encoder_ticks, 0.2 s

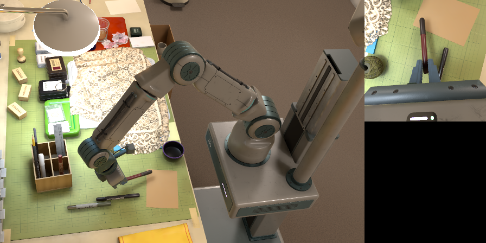R joints 4 45 20 95 -18 69 6, 505 60 51, -42 -15 -89, -31 95 -1, 11. Torso joints 445. Camera 676 864 1296, -25 -62 -75, -97 21 15
2096,2565,2274,3135,1842,2838,2118,11,445

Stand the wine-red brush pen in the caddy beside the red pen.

2127,2471,2284,3200,1853,2757,2119,0,445
